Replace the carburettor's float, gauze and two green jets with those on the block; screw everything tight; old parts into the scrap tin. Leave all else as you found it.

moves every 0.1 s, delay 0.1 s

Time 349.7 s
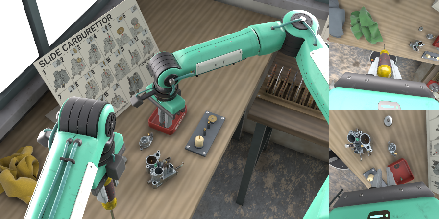C550 R500739433500600500432500574014e586676465 L473683352505600498541500591031e454654265

R488499449
R489500453
R492505466
R496510480
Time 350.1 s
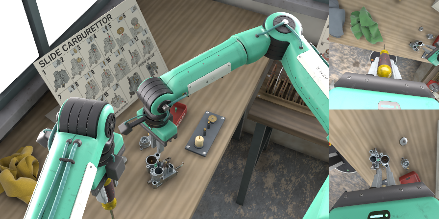C550 R494739412500600500432500574014e574675459 L473683352505600498541500591031e454654265

R499508492
hold
hold
hold
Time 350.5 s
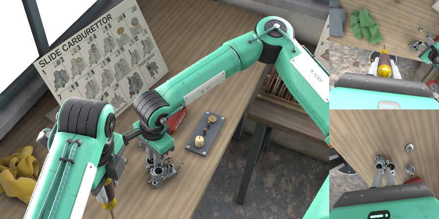C550 R493742409500600500432500574014e572676459 L473683352505600498541500591031e454654265

hold
hold
R502499500
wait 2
R501499500
hold
R501501500
R501509500500499500500
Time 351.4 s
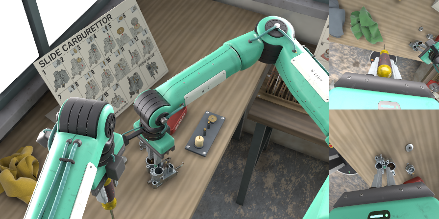C550 R494742409500600500432500574014e572676459 L473683352505600498541500591031e454654265

R501516500
R501515500500499500500
R501511499
R501507499
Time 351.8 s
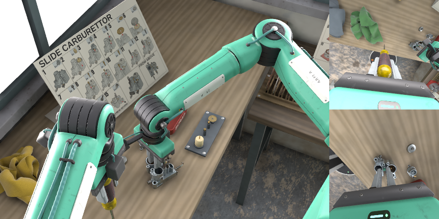C550 R494748409500600500431500573014e571680459 L473683352505600498541500591031e454654265

R501504499
R501502500
hold
hold
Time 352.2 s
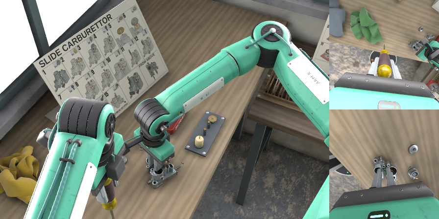C550 R494750409500600500431500573014e571680459 L473683352505600498541500591031e454654265

hold
R501499500500500500486
hold
hold
hold
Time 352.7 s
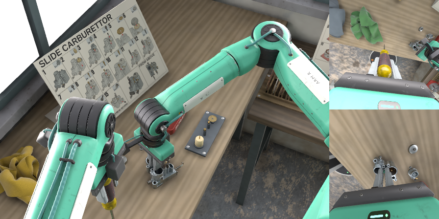C550 R493750409500600500431500573007e571680459 L473683352505600498541500591031e454654265

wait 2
R501494499
R501488499
R501485500
R501485500
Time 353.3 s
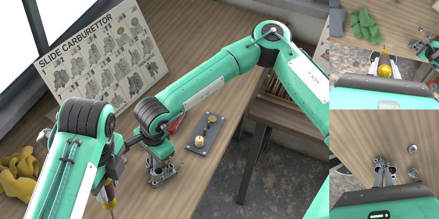C550 R493747409500600500431500573007e572679459 L473683352505600498541500591031e454654265

R501484500e501490498
R502480501
R503474507
R504471516
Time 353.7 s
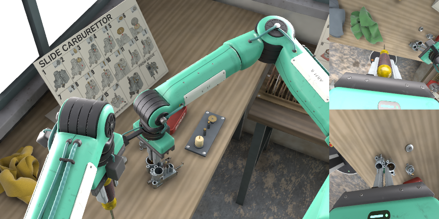C550 R494739409500600500431500573007e573674459 L473683352505600498541500591031e454654265

R506480531
R508493544
R509500550
R509500551
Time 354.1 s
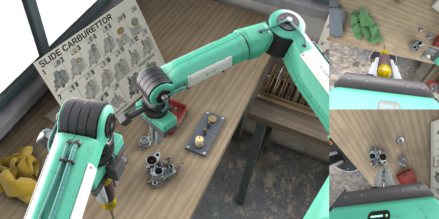C550 R496733424500600500431500573007e583674463 L473683352505600498541500591031e454654265

R509499551e520504509
R509499551e520503508
R509498550e516503506
R509499550
